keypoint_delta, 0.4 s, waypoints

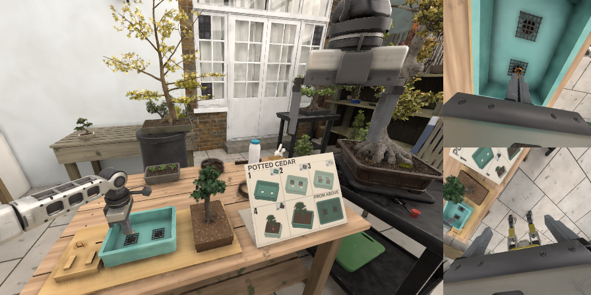R 188 84 279, 0 100 0, 93 0 -37, 110. L -328 492 429, 0 100 0, 26 0 -97, 1. Base. Camera 570, 0 39 92, 100 0 0

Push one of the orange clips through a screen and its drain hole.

R500500500 L500503500499500504501500496 B500500500
